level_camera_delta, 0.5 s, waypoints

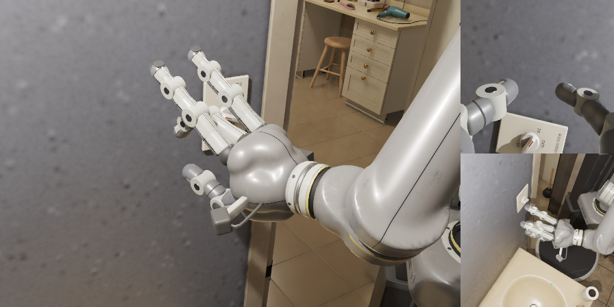R -37 307 539, -73 17 66, -19 -98 4, 40, tips 0 -33 176, 30 124 157, 0 30 178, -30 124 157. Camera 1560, 2 49 87, 100 -5 0

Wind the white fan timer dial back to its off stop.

R577508555481545550501t500500500i500500500m500500500r500500500
